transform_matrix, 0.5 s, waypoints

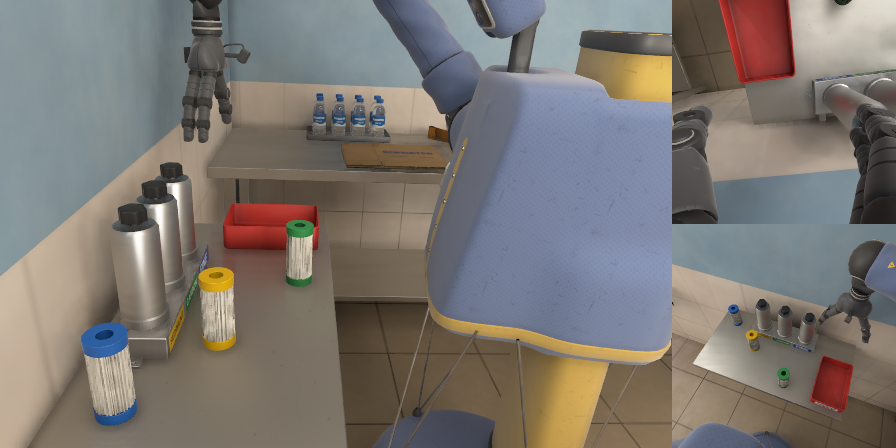R 660 -30 285, 0 -1 -100, 0 100 -1, 152, tips 0 -92 177, 15 90 178, -15 90 178. Base. Camera 257 995 511, 11 -92 -39, -99 -14 5
matrix: -1.000 0.000 -0.003 0.660 0.000 1.000 -0.005 -0.030 0.003 -0.005 -1.000 0.285; gripper: 0.152; thumb: 0.000 -0.092 0.177; index: 0.015 0.090 0.178; middle: -0.015 0.090 0.178
base: 0.000 0.000 0.000

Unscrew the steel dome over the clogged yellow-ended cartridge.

matrix: -1.000 0.000 -0.005 0.660 0.000 1.000 -0.004 -0.031 0.005 -0.004 -1.000 0.285
base: -0.024 0.012 0.056
